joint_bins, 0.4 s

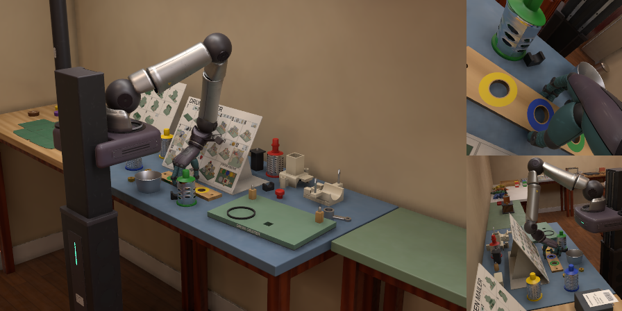R joints 27 66 31 110 144 -55 32, 315 -10 895, 0 0 -100, -100 4 0, 58, tips 15 8 125, 24 81 125, 6 81 125, -10 40 62, -21 40 56. Torso joints 850. Base. Camera -1103 -1706 1759, 66 68 -32, 72 -70 0

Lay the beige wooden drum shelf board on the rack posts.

129 125 130 130 129 126 128 115 128 128 128 128 128 128 128 128 128 128 128 126 128 128 127 128 128 128 128
